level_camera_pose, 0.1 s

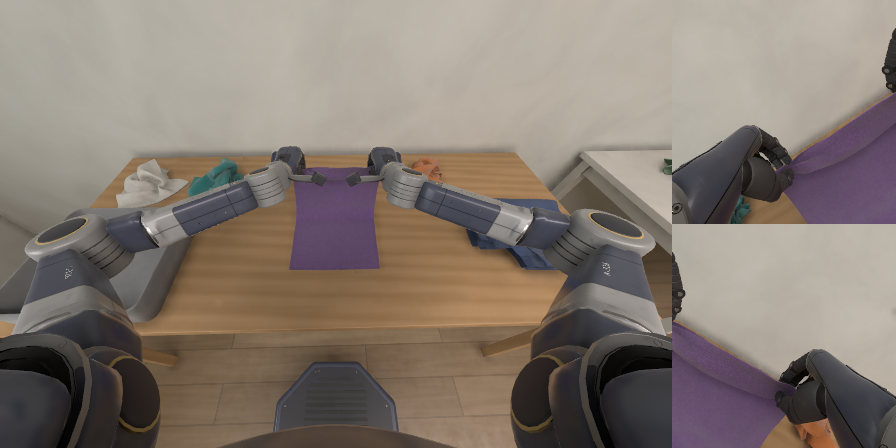R 107 431 537, -10 86 50, 1 -50 87, 2, tips 17 45 121, 21 61 125, 4 62 125, -12 57 122, -27 59 109. L -105 430 537, 10 86 50, -1 50 -87, 6, tips 17 -42 122, 21 -63 126, 3 -62 125, -13 -57 122, -27 -59 109. Base. Head 0 52. Camera 1428, 0 79 62, 100 0 0
R527608384490586550501450587002t500500500i500500500m500500500r500500500l500500500 L474607384510586550499550413006t500500500i500500500m500500500r500500500l500500500 B500500500 E500500

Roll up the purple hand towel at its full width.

R527608384490586550501450587000t500507497i500492498m500497499 L474608384510586549499550413000t501489496i500510497m500503499 E501500
